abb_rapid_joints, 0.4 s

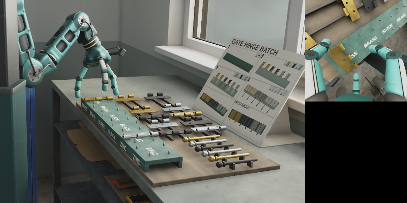R joints 33 8 121 -20 -100 163, 297 -259 84, -42 -21 -88, -78 58 23, 118, tips 0 -77 152, 38 22 152, -70 40 152. Torso joints 725. Base. Camera -1248 -491 476, 96 3 -26, 5 -100 5
MoveAbsJ [33.3,8.3,120.8,-20.3,-100.3,162.6], vmax, fine, tool0;
g_MoveTo 117.9;
Set_thumb [0.0,-76.9,152.1];
Set_index [38.2,22.0,151.9];
Set_middle [-69.9,40.4,152.2];
Set_torso [724.8];
Set_base [0.0,0.0,0.0];

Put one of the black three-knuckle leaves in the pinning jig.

MoveAbsJ [43.4,10.7,120.7,-14.6,-100.1,154.9], vmax, fine, tool0;
g_MoveTo 125.0;
Set_thumb [0.0,-69.0,152.2];
Set_index [58.8,33.8,152.2];
Set_middle [-65.5,38.1,152.3];
